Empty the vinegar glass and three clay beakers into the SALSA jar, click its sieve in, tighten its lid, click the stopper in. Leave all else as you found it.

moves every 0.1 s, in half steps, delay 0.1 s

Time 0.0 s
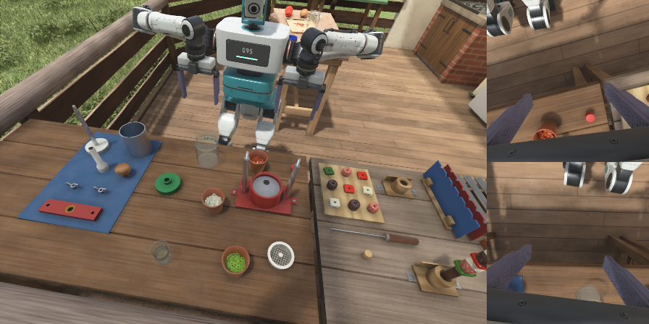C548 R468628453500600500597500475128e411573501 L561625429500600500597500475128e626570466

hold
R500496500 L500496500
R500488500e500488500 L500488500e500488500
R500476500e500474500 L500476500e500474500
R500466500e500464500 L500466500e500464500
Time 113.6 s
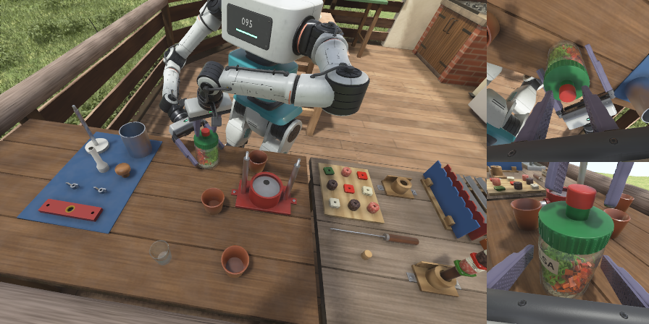C548 R482654398564542436430500429120e431615515 L479627401483593534410500457050e562557357

R454466545 L500454500e501474502
R446458553 L501438497e507466502
R443450557 L504428492
R443444557 L506424487
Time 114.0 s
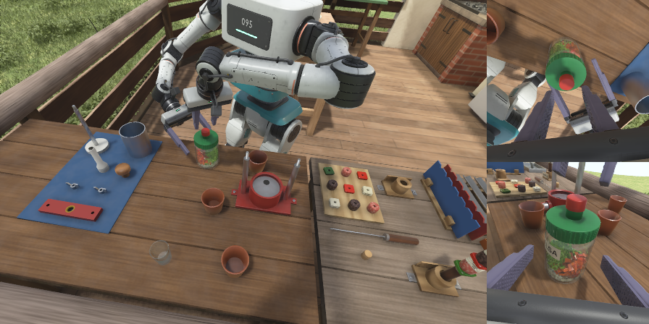C548 R472647407564543436430500429120e426610525 L479617401483593534410499457050e563552358

R447438555 L507422483
R457446543 L508436485
R471460528 L505456490
R485478513 L502478493
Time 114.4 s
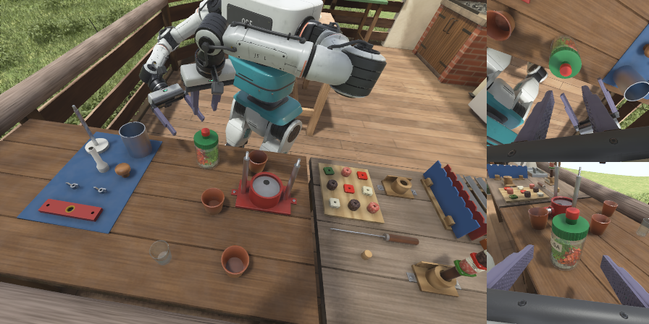C548 R461634419564543436429500429120e422601537 L480600398483593534410499457050e565546358

R495492504 L501492497
hold
hold
hold
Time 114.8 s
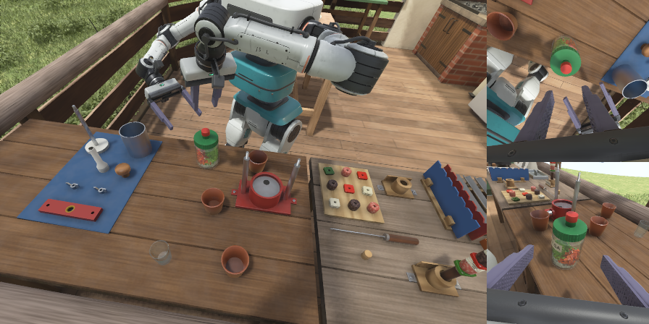C548 R459631421564542436430500429120e422599538 L481597397483593534410500457050e565545359

hold
hold
hold
hold
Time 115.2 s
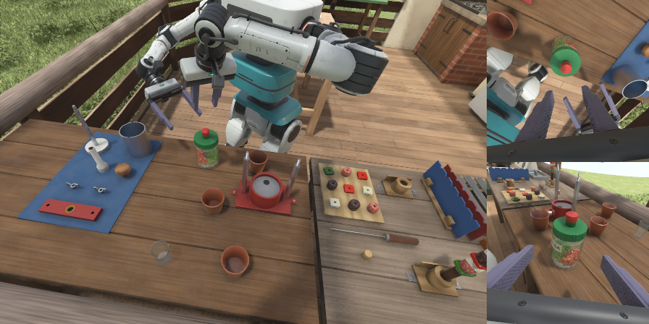C548 R459632421564542436430500429120e422599538 L481597397483593534410500457050e565545359

hold
hold
hold
hold
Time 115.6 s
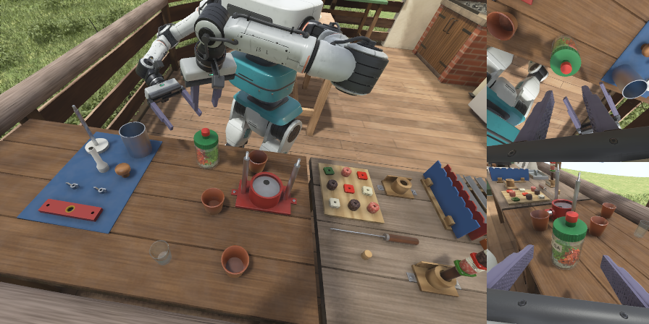C548 R459632421564542436430500429120e422599538 L481597397483593534410500457050e565546359

hold
hold
hold
hold
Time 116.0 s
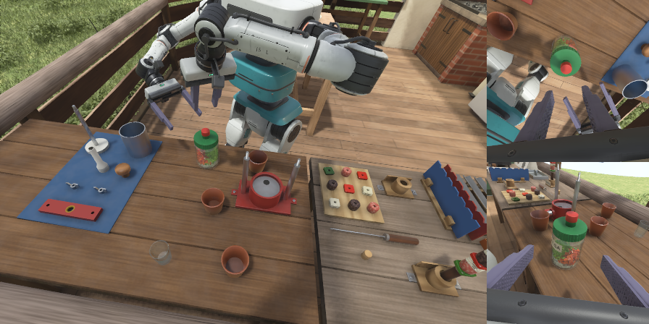C548 R459632421564542436430500429120e422599538 L481597397483593534410500457050e565546359

done
